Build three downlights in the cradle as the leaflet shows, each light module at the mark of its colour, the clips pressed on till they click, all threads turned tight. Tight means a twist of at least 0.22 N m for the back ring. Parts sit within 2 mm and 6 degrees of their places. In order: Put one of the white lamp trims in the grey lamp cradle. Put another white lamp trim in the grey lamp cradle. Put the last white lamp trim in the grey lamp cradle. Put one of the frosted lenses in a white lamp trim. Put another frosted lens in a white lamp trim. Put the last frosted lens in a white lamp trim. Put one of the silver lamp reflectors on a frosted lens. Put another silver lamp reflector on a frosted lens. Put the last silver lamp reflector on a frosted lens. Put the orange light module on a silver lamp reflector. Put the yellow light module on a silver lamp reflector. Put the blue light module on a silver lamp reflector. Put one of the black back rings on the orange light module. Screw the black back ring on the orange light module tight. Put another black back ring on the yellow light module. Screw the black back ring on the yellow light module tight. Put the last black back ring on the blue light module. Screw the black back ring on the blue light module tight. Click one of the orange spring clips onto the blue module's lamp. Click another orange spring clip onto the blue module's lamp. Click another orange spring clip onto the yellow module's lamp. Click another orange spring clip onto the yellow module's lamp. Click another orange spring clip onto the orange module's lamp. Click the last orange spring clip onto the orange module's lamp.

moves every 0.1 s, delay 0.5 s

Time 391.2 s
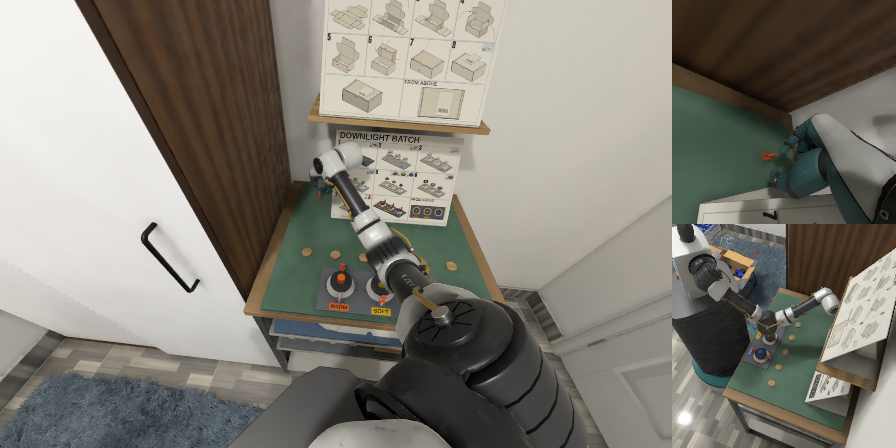C546 R492629419511596524419495559014t515526624i515568625m506544574r490540566l478539559e531608324 E457542

R493503506500520500500
R495503506500519499500
R496503505500519499500
R497502505501519499500
R498502506501520500500
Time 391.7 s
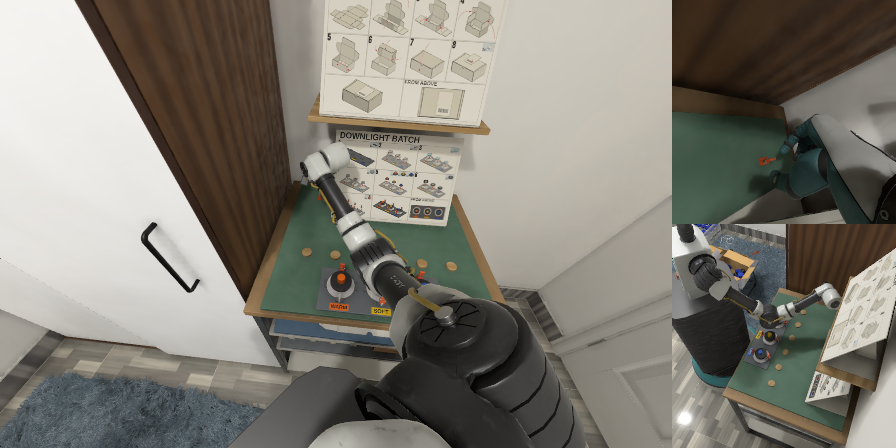C546 R489630421517597520438495578014t515526624i515568625m506544574r490540566l478539559e520609323 E457542

R499502506500520500500
R499502506500520500500
R499502505500518499500
R499502504500515499500
R499502503500510499500
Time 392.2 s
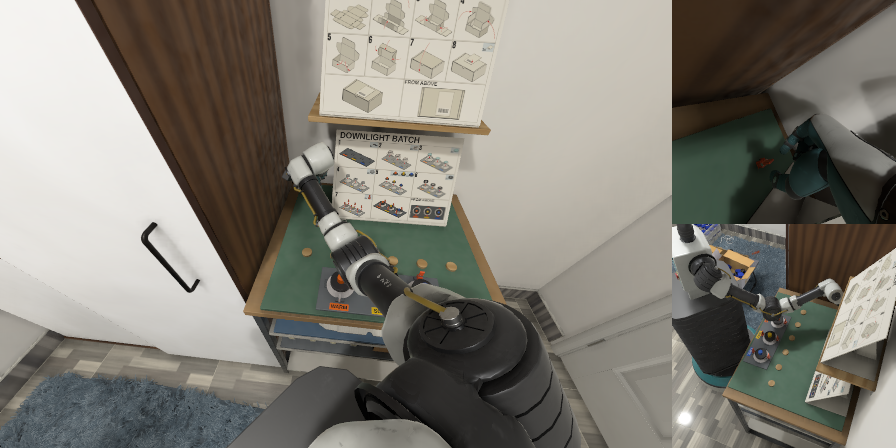C546 R488631424522597513467495594014t515526624i515568625m506544574r490540566l478539559e510607322 E457542

R499501501500505499500
R499501500500502500500
hold
R498501500
hold
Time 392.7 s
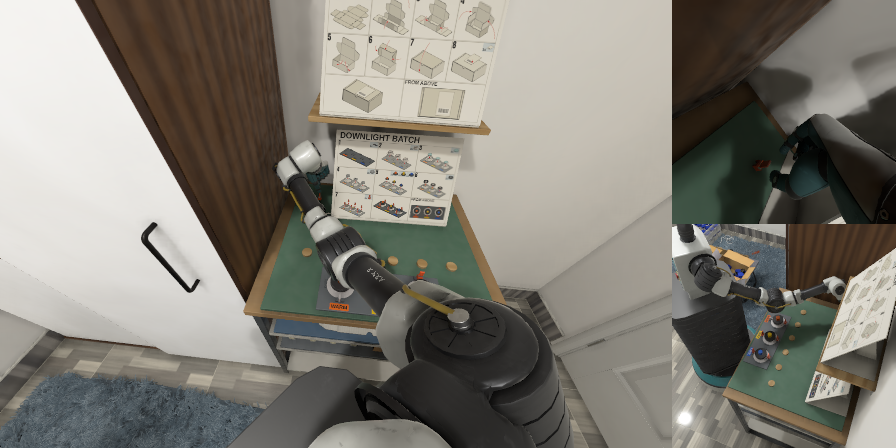C546 R489631426526596506496495600014t515526624i515568625m506544574r490540566l478539559e502601324 E457542

R498504500
R498511500
R498519500
R498524500
R498523500
R498519500
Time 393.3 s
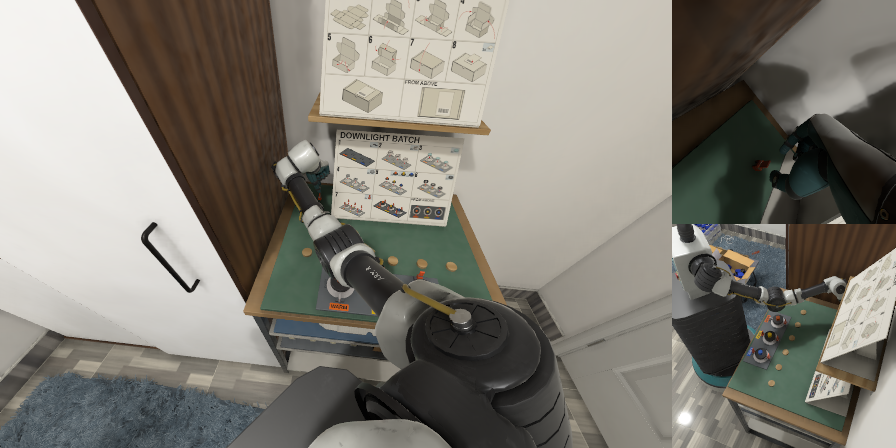C546 R489631426525597506497495600014t515526624i515568625m506544574r490540566l478539559e502601324 E457542

R498513500
R499509499
hold
hold
hold
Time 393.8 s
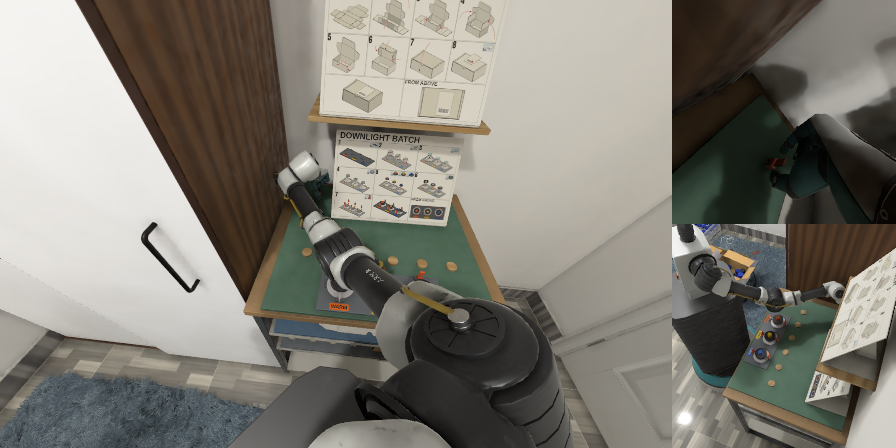C546 R488642426525597506497495600014t515526624i515568625m506544574r490540566l478539559e502602323 E457542

hold
hold
R499500500
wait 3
Rt500505500i500495500
hold
Rt500505500i500495500
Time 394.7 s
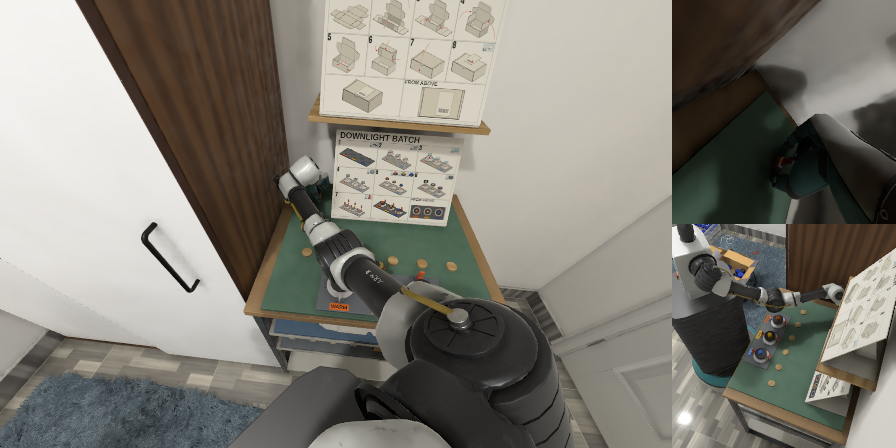C546 R489643426525597506497495600014t515526624i515568625m506544574r490540566l478539559e502603323 E457542

Rt500504500i501494500
Rt500504500i501495500
Rt500504500i501494500
Rt500501500i500498500
Rt501510497i502489496m500500498r500501499l501501499
Rt502521492i503479491m500500497r500500497l501501498
Rt503528488i505474487m500500497l501500497
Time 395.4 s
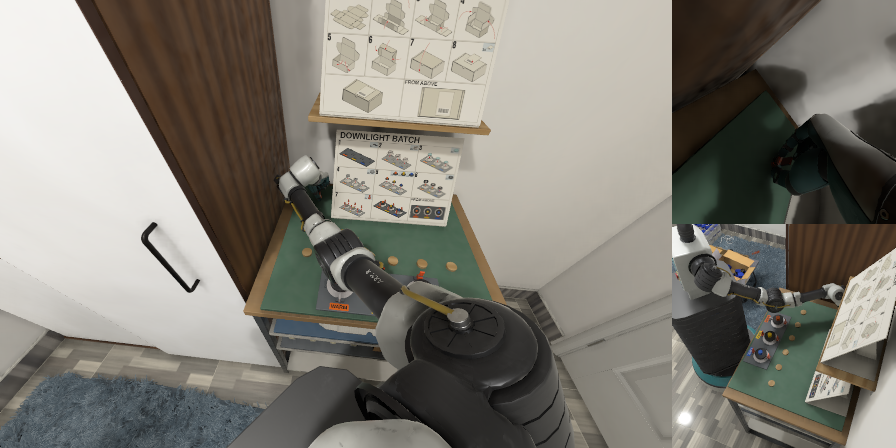C546 R489643426525597506497495600004t515533624i516560626m506544575r490540566l478539559e502603323 E457542

R499499500m500500497r500500497l501500497
R499494499500498499500t503528488i505473487m500500497r500500497
R497488498500493500500t504527488m500500497r500500497l500500498
R495483496500488500500m500500497r500500497l500500498
R492483493500484500500
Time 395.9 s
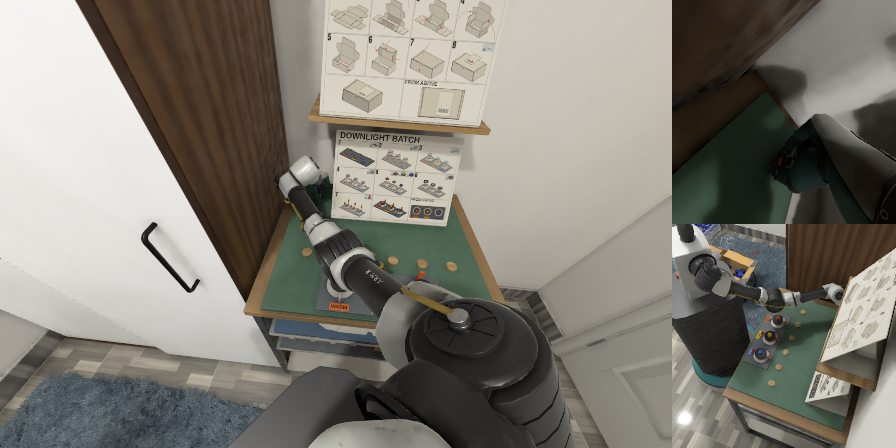C546 R489643426525597506497495600001t515535624i516557625m506544572r490540564l479540558e502603323 E457542

R489483491500482499500m500500497r500501497l500501498
R486485488500480500500
R484487487500481500500t507526489m500500497l500501498
R484490486499481500500
R483490486499481500500m500501498r500501499l500501499
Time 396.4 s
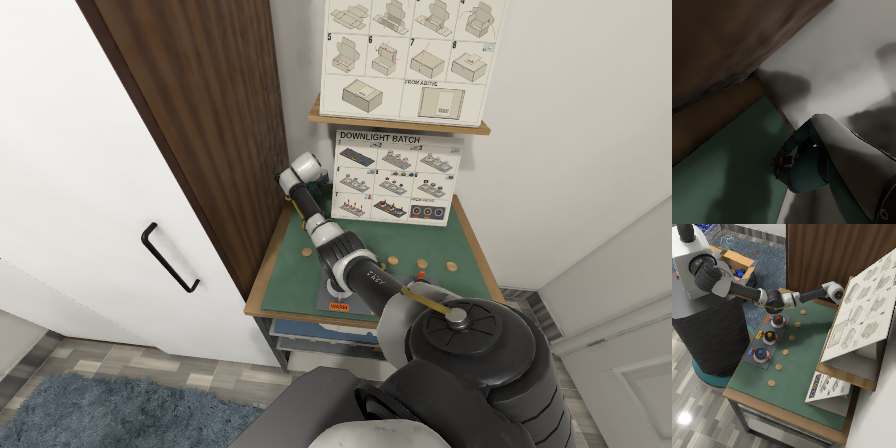C546 R488638425525597509486495599000t513536624i517557625m506544568r490540560l479540554e505606322 E457542

R484490486500481500500
R484491486500482500500
R486493488500485500500t506527488r500501499
R488494491499488500500
R491496495499493500500
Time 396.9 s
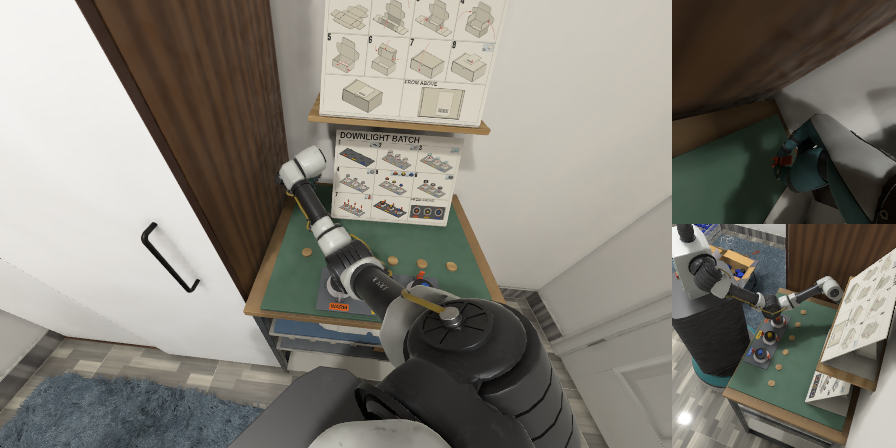C546 R481630419521596516455495589000t514536624i517557625m507544564r490541557l478541551e510610320 E457542

hold
hold
R498501500500500500500
hold
R499502500
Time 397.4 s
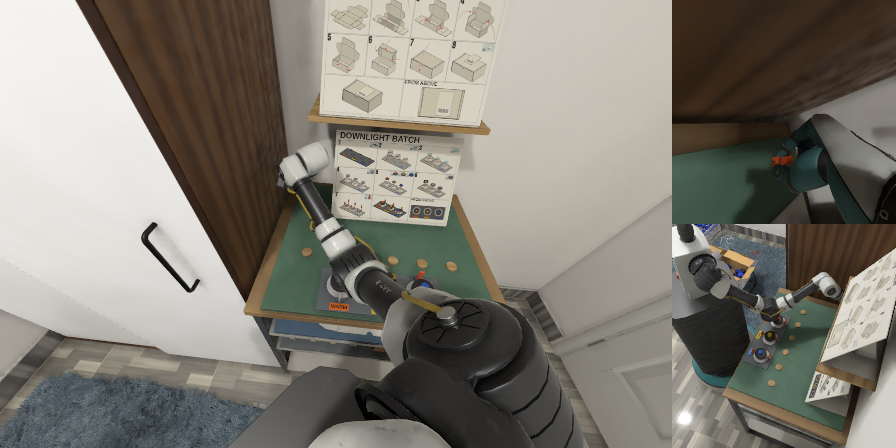C546 R475626414516596521433495574000t514536624i517557625m507545563r490542556l478542551e511611320 E457542

hold
Re514497502
Rt507527488r499501500e513493501
Re513490500
R498503500e513489499
Re513487498
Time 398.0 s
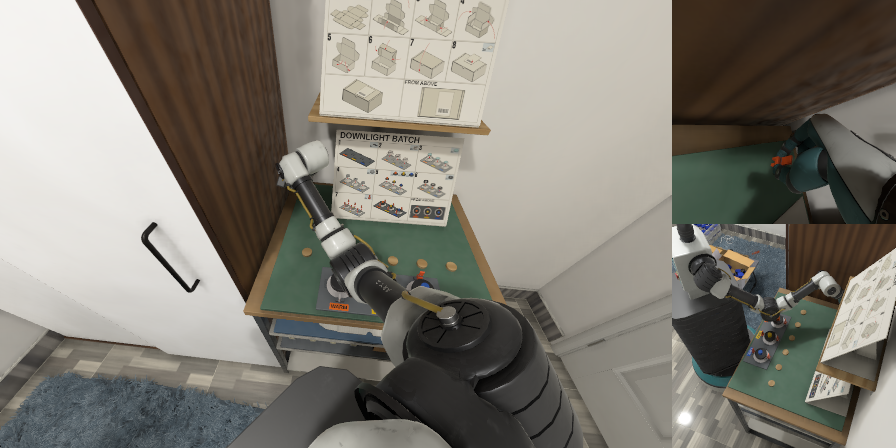C546 R475626413516596521432495573000t514536624i517557625m507545563r490542556l478542551e511611320 E457542

R498503500e513485498
Re513482497
Re513481497
Re512479497
Re511479497
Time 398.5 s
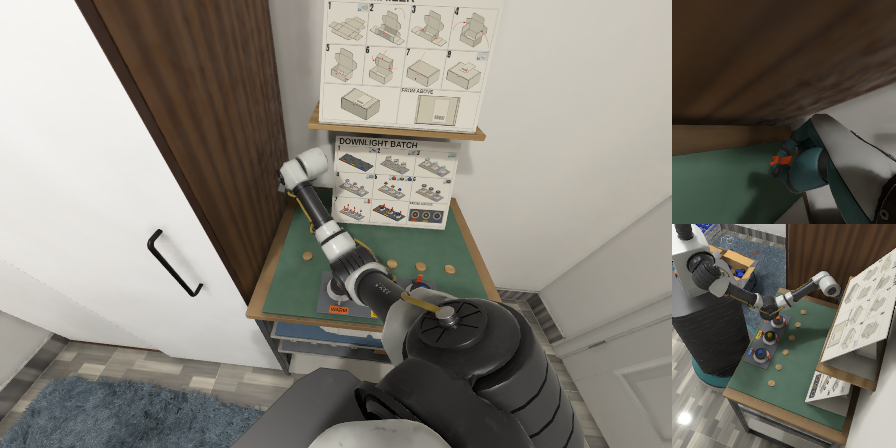C545 R473631415516597521432495573001t517536624i517557625m507545563r490543556l478542551e510612319 E457542

Re511478498
Re511478499
Re510478499
Re509478500
Re509477500
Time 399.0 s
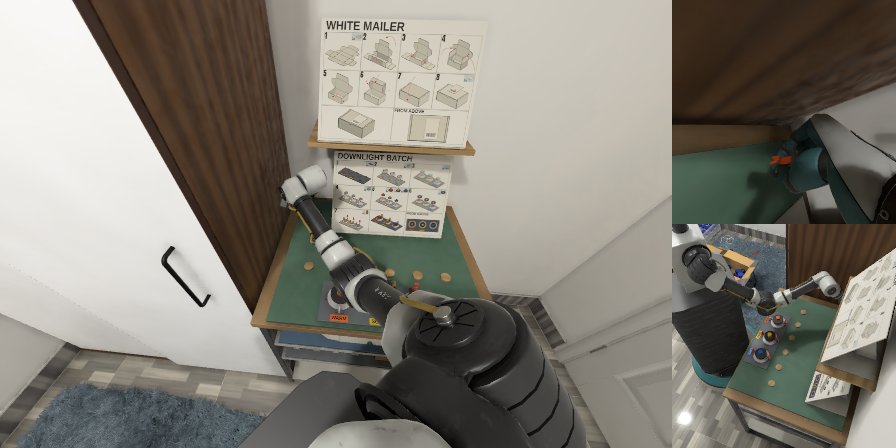C544 R470642417516596521432495573001t518536624i517557625m507545563r490543556l478542551e507614319 E457542

R498501500e508476501
Re507476501
Rt502527488e507476502
Re507478502
Re507482503
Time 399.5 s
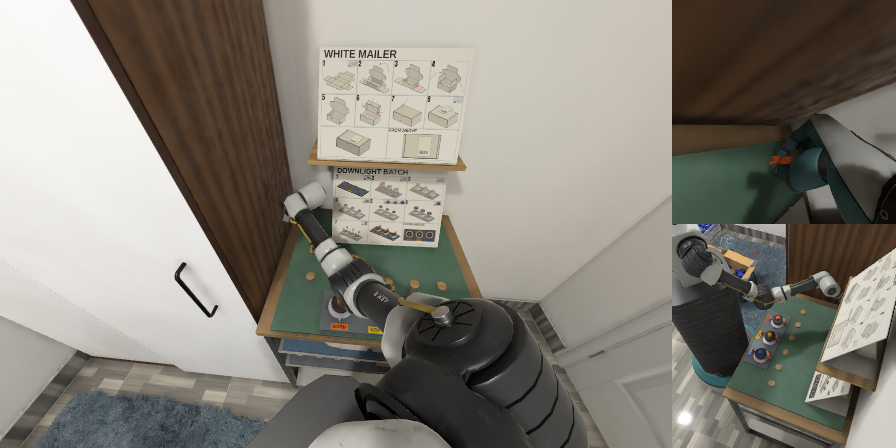C543 R468654419516597521432495573001t518536624i517557625m507545563r490543556l478542551e505615319 E457542

R498501499e507486504
R498500499e508490504
Re508492504
hold
R498501500
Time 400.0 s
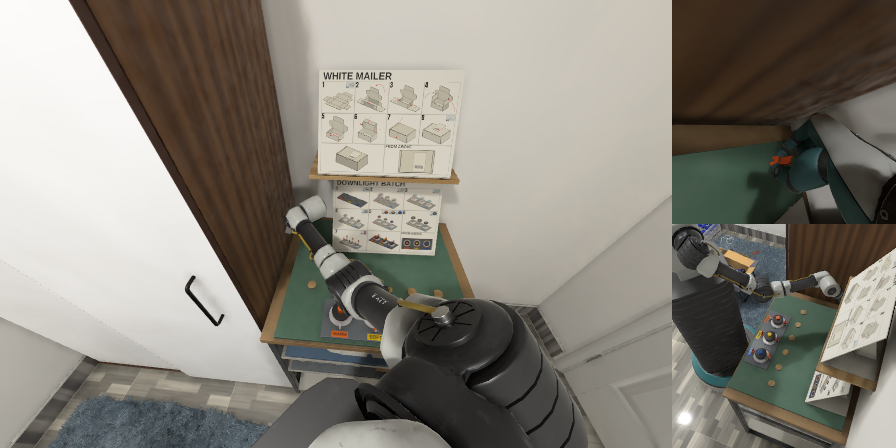C542 R467665421516596521432495573001t516536624i517557626m507545563r490543556l478542551e502615319 E457542

hold
hold
hold
R498496497
R498492492
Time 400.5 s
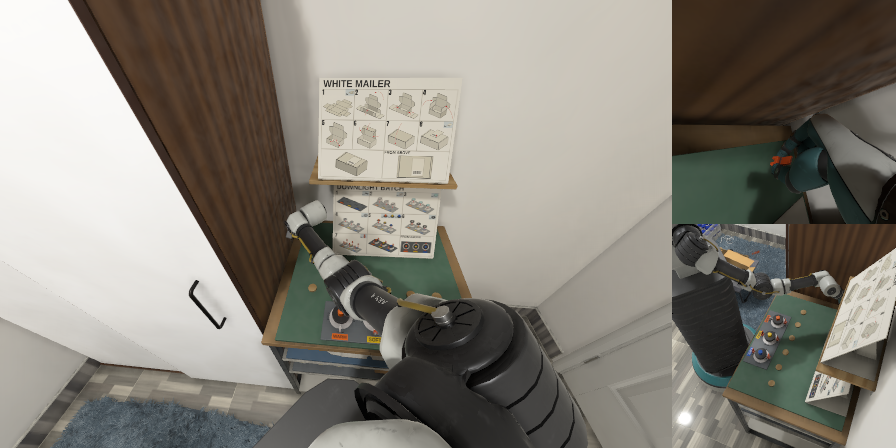C542 R467667421516596521432495573001t516536624i517557626m507545563r490543556l478542551e501614319 E457542

R496490477
R495491461
R493496447
R493500441
R493503439
R494504439
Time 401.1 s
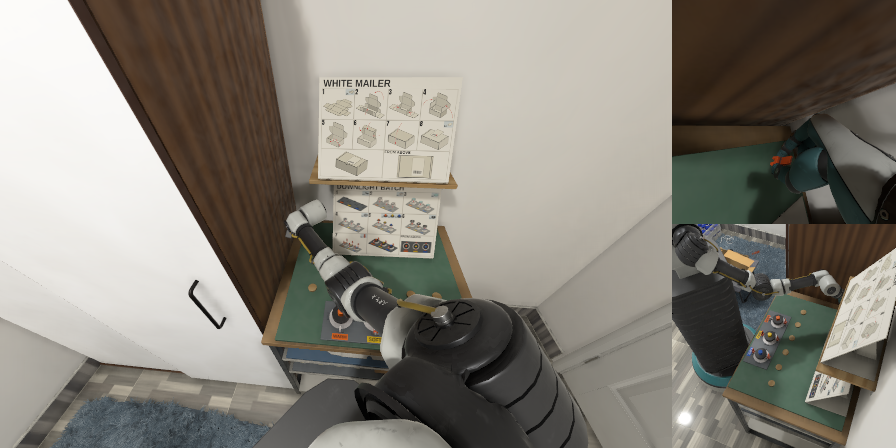C542 R467665419516596521432495573001t516536624i517557626m507545563r490543556l478542551e504618316 E457542

R498504439
R502505439499499500500
R508505441499492500500
R512504445500485500500
R516504449500480500500
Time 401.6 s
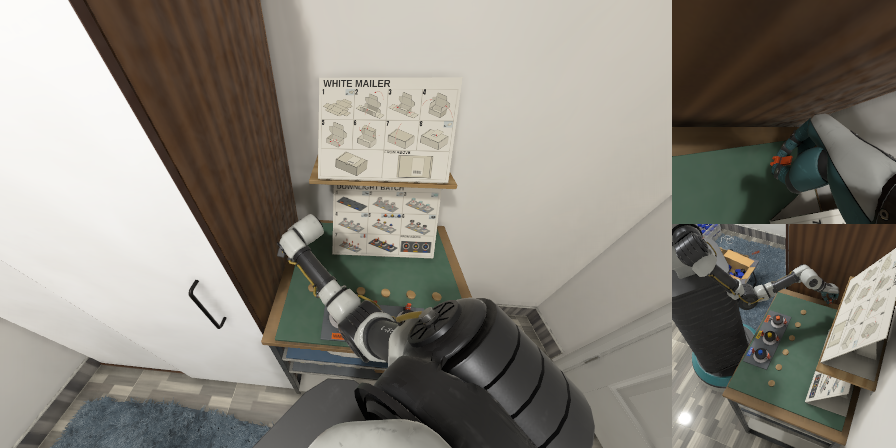C542 R465663392515596522432494573001t516536624i517557626m507545563r490543556l478542551e511633295 E457542

R519504452500479500500
R523504455500478500500
R527504457500478500500
R530504459500478500500
R532505461499478500500
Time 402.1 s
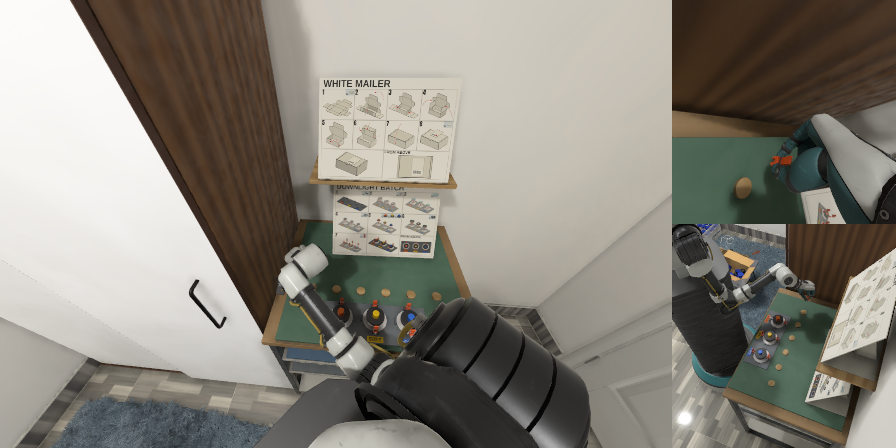C542 R469664364512596524423494564001t516536624i517557626m507545563r490543556l478542551e522640272 E457542

R532506465499479501500
R532507467499479501500
R529514471499480500500
R524522476499481500500
R515525484500486500500
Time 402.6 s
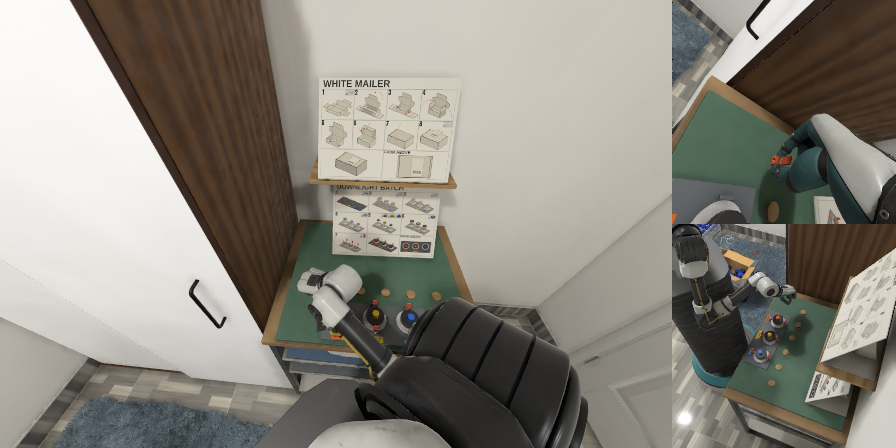C542 R482666343503596527406494532001t516536624i517557626m507545563r490543556l478542551e555634264 E457542

R506520493500492500500
R499513498500497500500
hold
hold
hold
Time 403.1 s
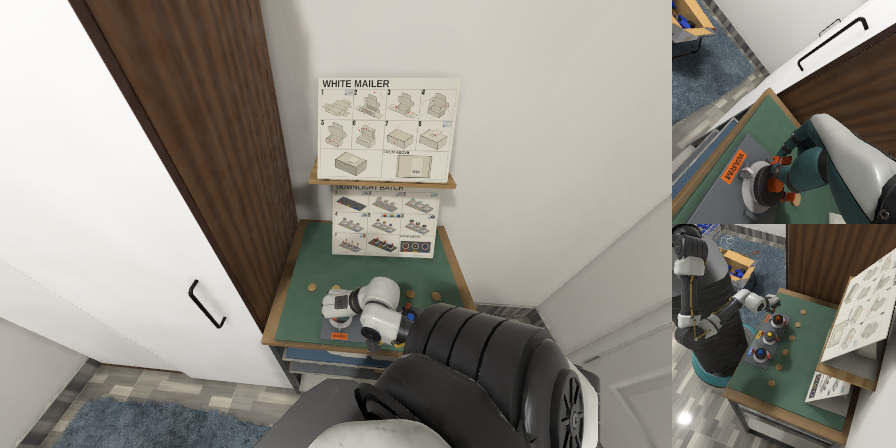C542 R498671328493596525400493498001t516536624i517557626m507545563r490543556l478542551e586609274 E457542

Rm499498503
Rm499500505
Rm499500505
Rm500499504
Rm500498503
Rm500498502
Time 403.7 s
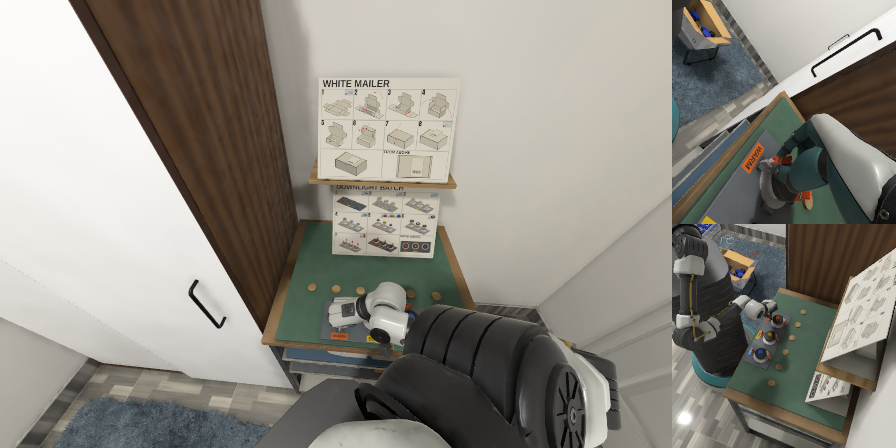C542 R499675327491596525400492494000t516536624i517557626m507545563r490543556l478542551e586609274 E457542

Rm500498503
hold
hold
R495503499500502499500
R495504499500505497500
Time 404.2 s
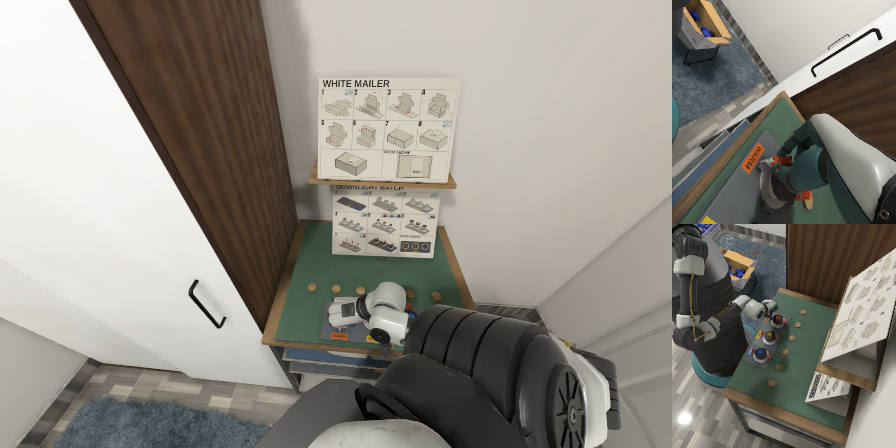C542 R499675327491596525400493494000t516536624i517557626m506541572r490543556l478542551e586609274 E457542

R495505499500506496500
R495506499
R496507499
R497508500
R496507500
R496507500
R496506499
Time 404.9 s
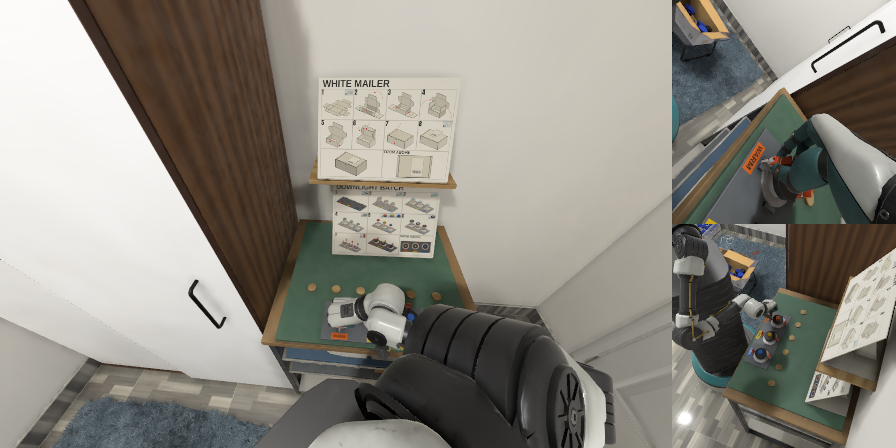C542 R499676327496597525400496499000t516536624i517557626m506541573r490543556l478542551e583614269 E457542

R497506499
hold
hold
R496503500
hold
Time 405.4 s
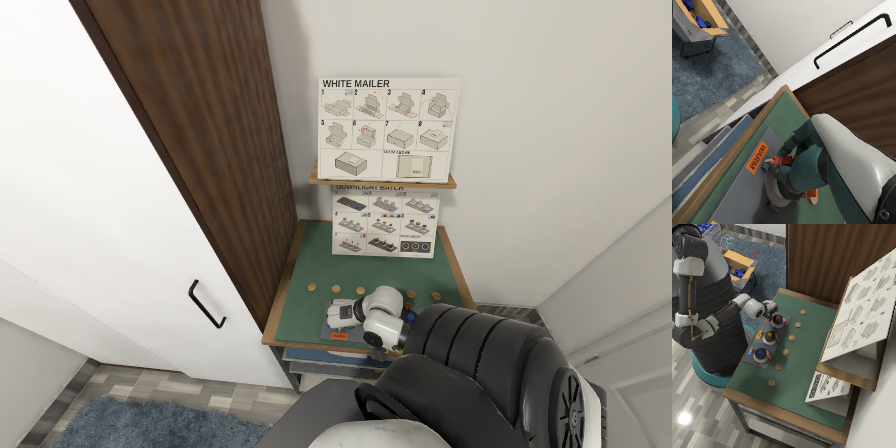C542 R499678327496597525400496500000t516536624i517557626m506541573r490543556l478542551e581616267 E457542

hold
hold
Rm500498503
hold
Rm500498503
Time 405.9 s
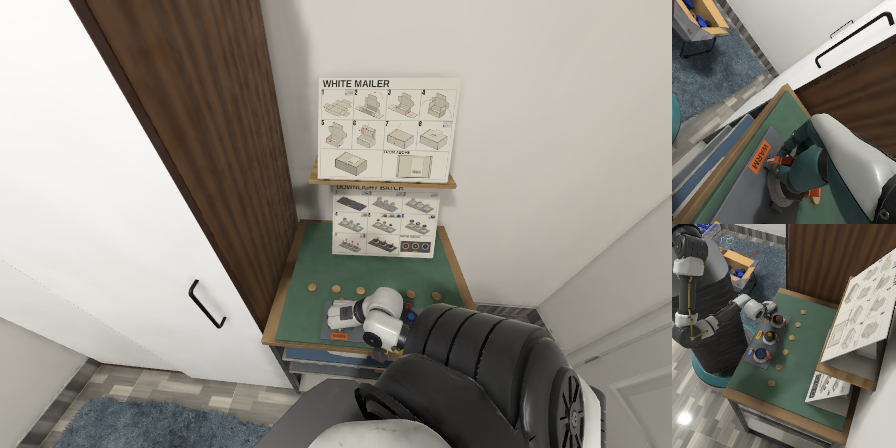C542 R499679327496597525400496500000t516536624i517557625m506541573r490543556l478542551e581616267 E457542

Rm500498503
Rm500498503
Rm500498503
hold
hold
hold
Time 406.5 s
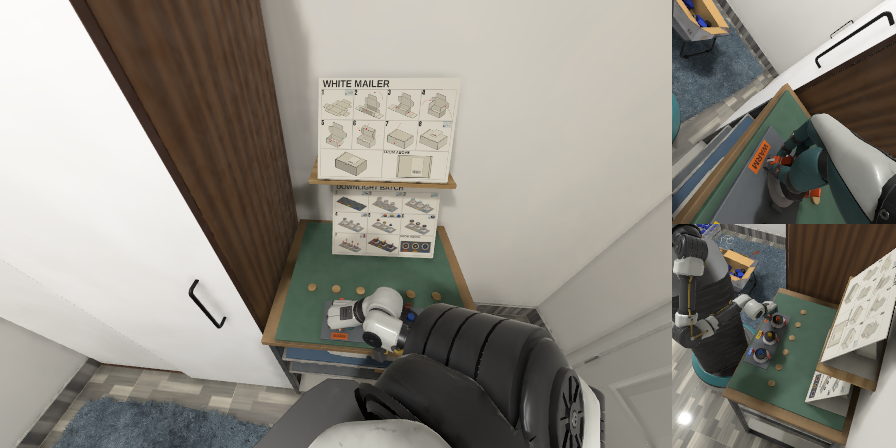C542 R499679327496597525400496500000t516536624i517557625m506537579r490543556l478542551e581616267 E457542

Rm500499503
hold
Rm500499503
Rm500499503
Rm500499503
Rm500499503
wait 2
Rm500500504
Rm500501505
Rm500502506
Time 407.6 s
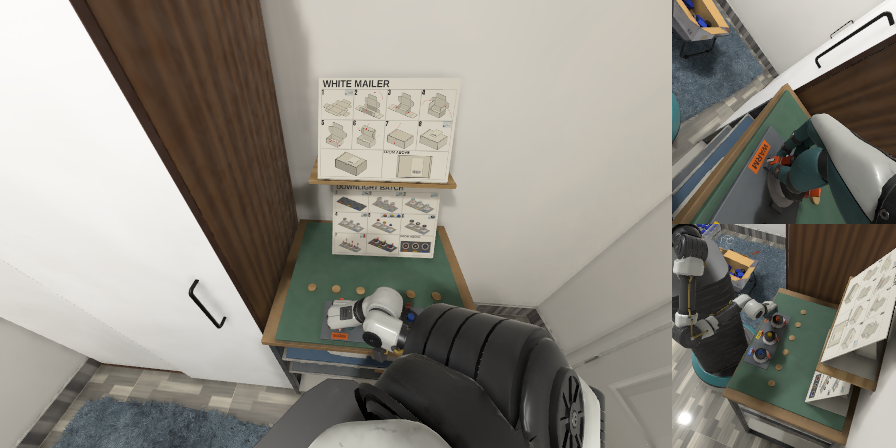C542 R499679327496597525400496500000t516536624i517557625m506534585r490543556l478542551e581616267 E457542

Ri502483493m500503507
hold
R497505499500500499500m499504507
R497507499500498498500
R498509500499498497500
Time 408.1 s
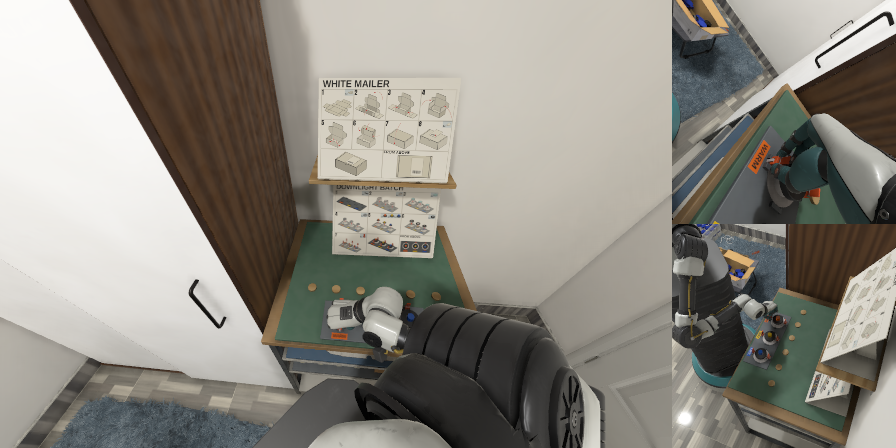C542 R499679327496597525400496500000t517536624i517557626m506533586r490543556l478542551e581616267 E457542

R499511500i502486495m501500504
R499513500499500498500m501500503
R500514500
R500514501499500498500
R501515501m500501505
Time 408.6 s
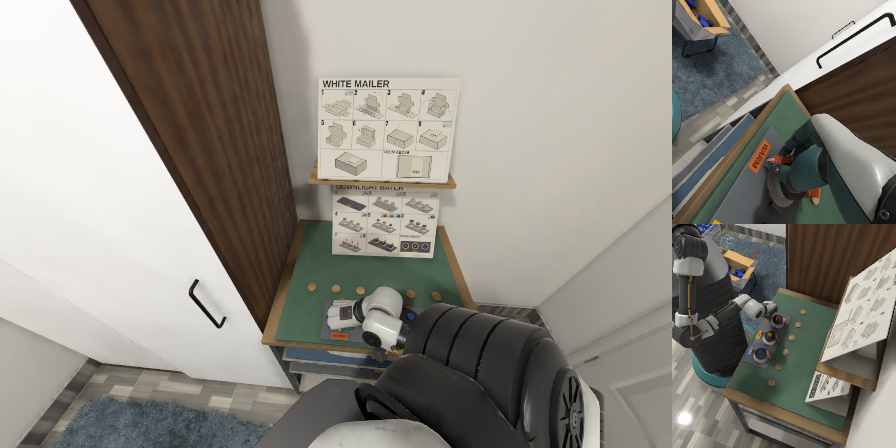C542 R499679327497597525400497498000t517537624i516559626m505534587r490543556l478542551e580616268 E457542

hold
hold
R500513500
R499510499499500499500
R498507498499500500500
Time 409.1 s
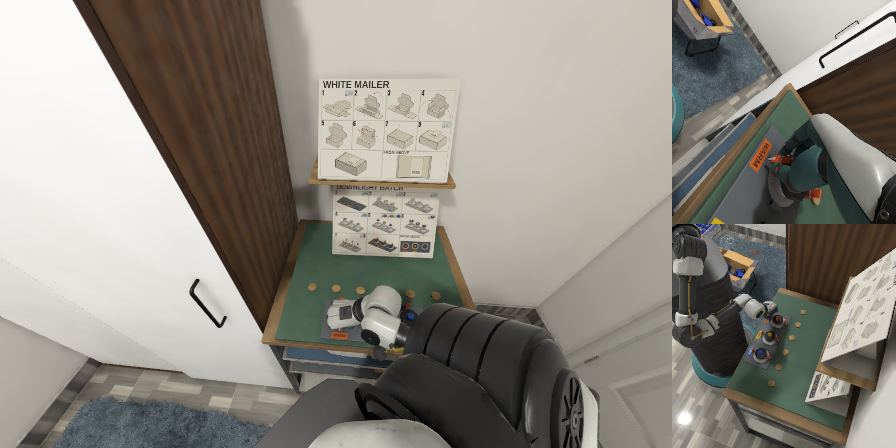C542 R500680328498597526400499498000t518537624i516559626m506533585r490543556l478542551e580617269 E457542

R496504498
R496503498
Rm499500504
R496504498500500500500m499501505
hold
Rm499502505
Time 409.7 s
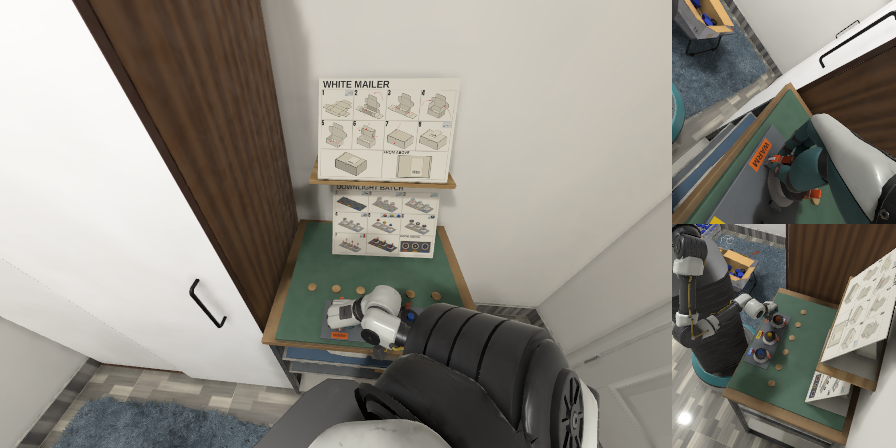C542 R500679328498597525400498498000t518537624i516559626m506533586r490543556l478542551e581617268 E457542

Rt502520492i502489496m500502503
Rt501507498i501496499m500501501
Rt500499500i500501500m501500500
Rt500497500i499503500m500500501
Rt500496500i499505500m500500501
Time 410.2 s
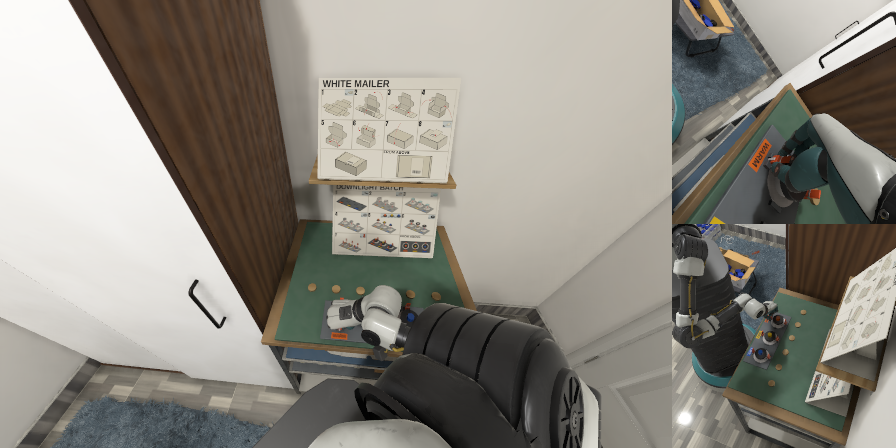C542 R500679327498597525400498497000t517537624i516559626m505533587r490543556l478542551e580617268 E457542

Rt499484500i499516499m500504494r500499502l501498502
Rt499482500i500515499m500507491r500498506l501498506
Rt499487500m500509490r500499504l500499504
Rt499495500i500503500m500504497l500500502
Rm500503498r500500502l500500502
R496501499t499500500
R496500499r500500502
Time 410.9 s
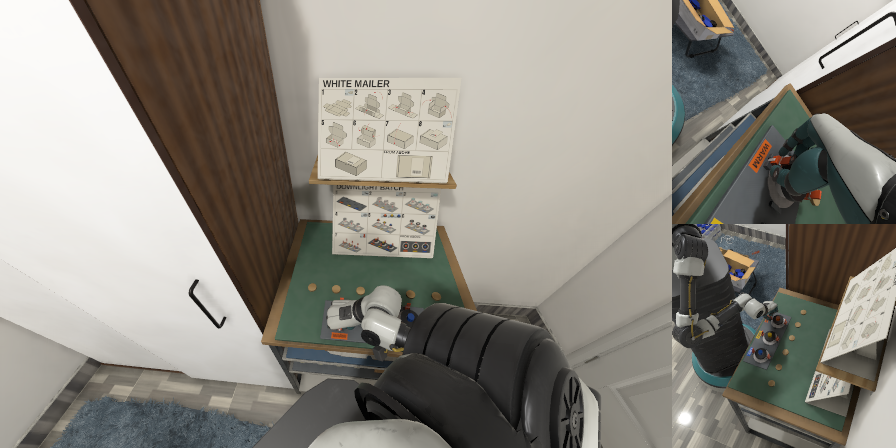C542 R500680327498597525400498498013t517525624i515571626m506536582r490542558l478540552e580617267 E457542

R496499500r500500502l501500502
R496497500r500500502
R496494499
R496488499r500499501l500500501
R496483499500501500500r500499501
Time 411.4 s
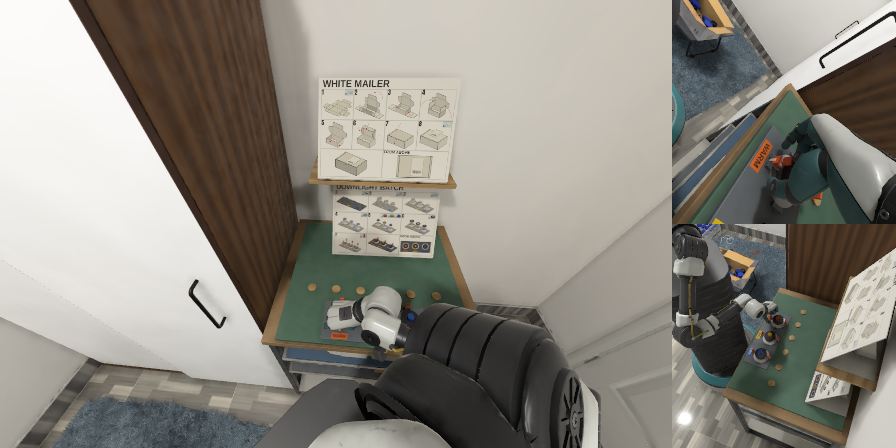C542 R500679327498597525400498498028t515517624i515577625m506543574r490541563l478539557e580617267 E457542

R494483500500507500500
R494487500500514500500r500500501
R493492499501520500500
R494494499501521500500
R494495500501521500500
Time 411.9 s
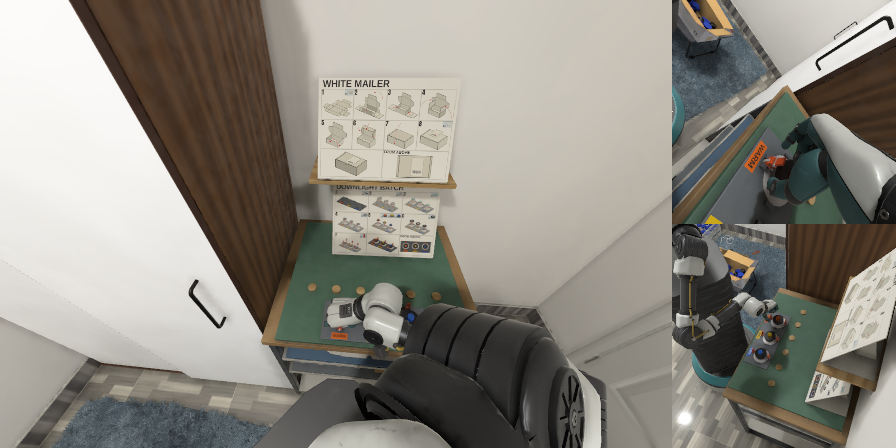C542 R500674327498597525400498498028t515517624i515577625m506543574r490540565l478539559e584612271 E457542

R495494501501521500500
R496493501501522500500
R497491502501522500500
R498490502501522499500
R499490504501521499500
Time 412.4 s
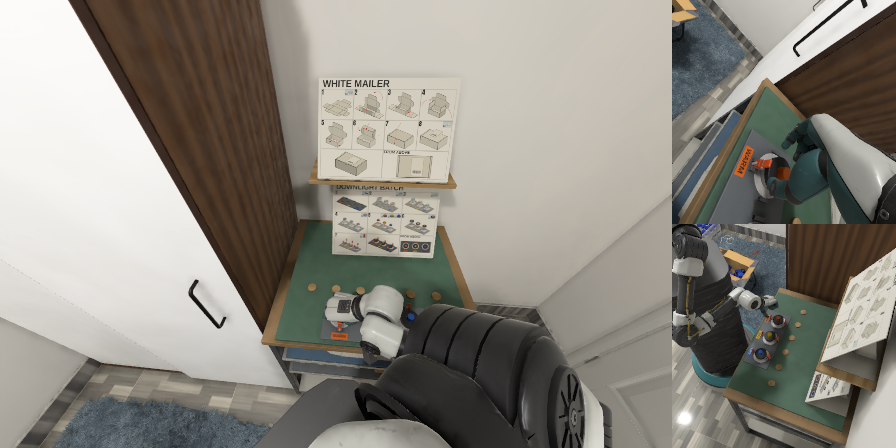C542 R500668327504597525404497527028t515517624i515577625m506543574r490540566l478539560e578619260 E457542

R501489505501521500500
R503490507501521500500
R505492509501521499500
R506493511501521499500
R508495512502521499500
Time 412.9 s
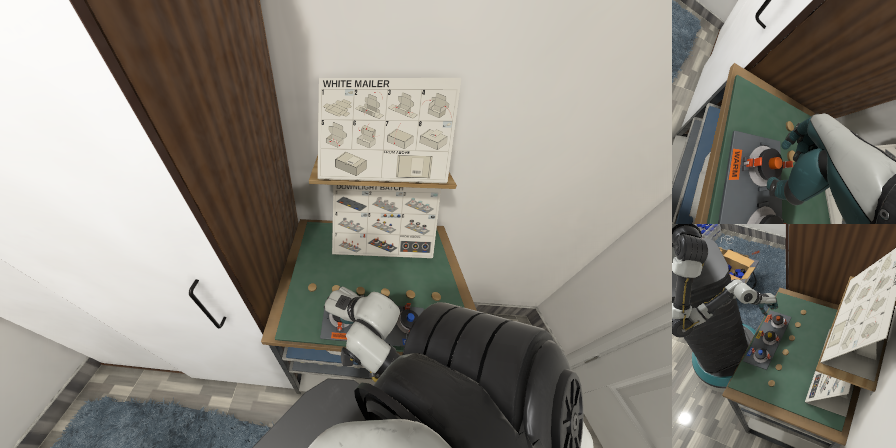C542 R501663328512597522420496560028t515517624i515577625m506543574r490540566l478539560e562628245 E457542

R509496512502521499500
R510498512501521499500
R510497513501520500500
R508498512501516500500
R505498509501511499500
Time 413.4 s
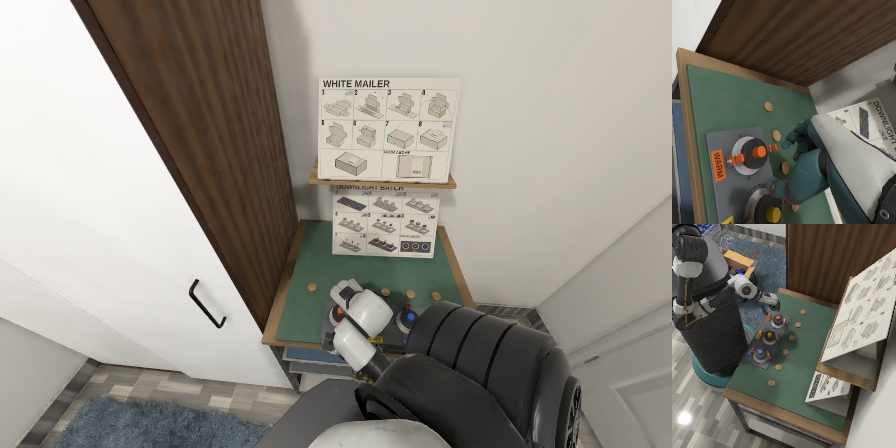C542 R506658334519597517446495584028t515517624i515577625m506543574r490540566l478539560e554632245 E457542

R501499504501506499500
hold
hold
hold
hold
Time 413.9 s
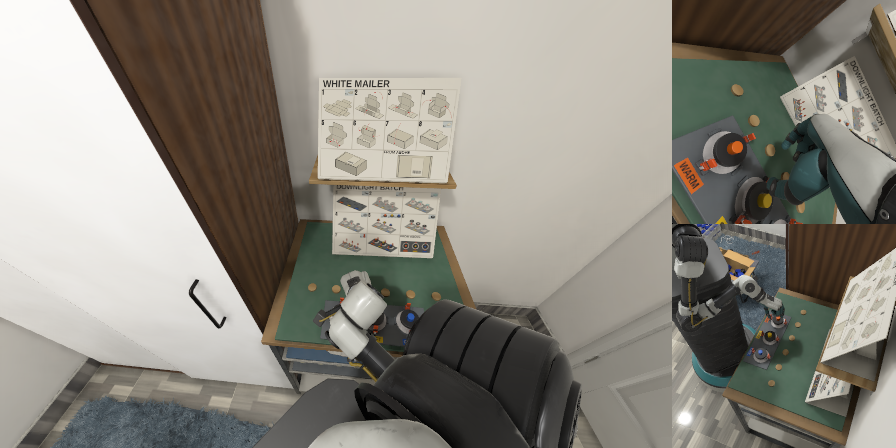C542 R512657339523597512473495596028t515517624i515577625m506543574r490540566l478539560e554633252 E457542

hold
hold
hold
hold
hold
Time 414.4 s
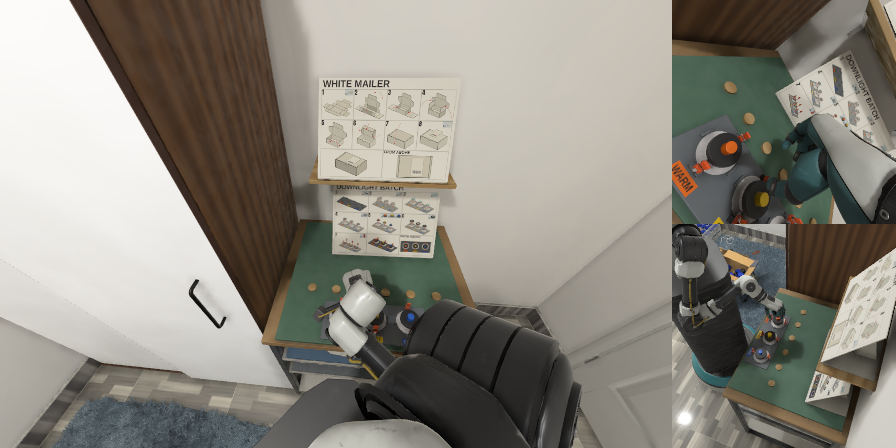C542 R513656340523597512474494597028t515517624i515577625m506543574r490540566l478539560e554634252 E457542

hold
hold
hold
hold
hold
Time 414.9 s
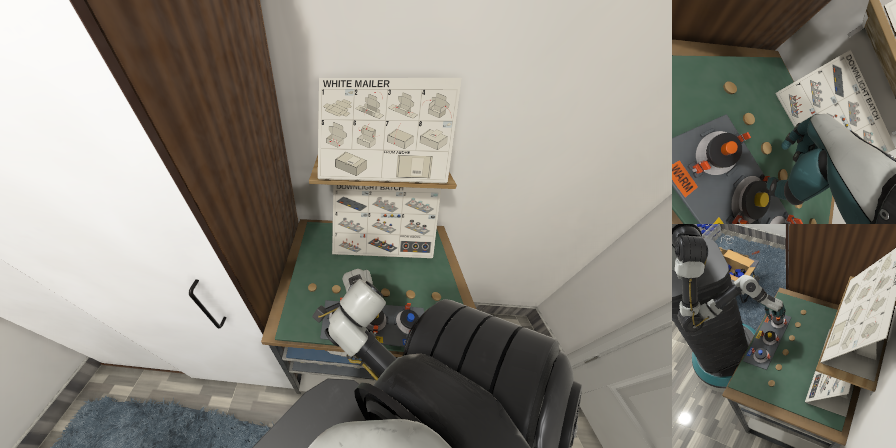C542 R513656340523597512474494597028t515517624i515577625m506543574r490540566l478539560e554634252 E457542

done
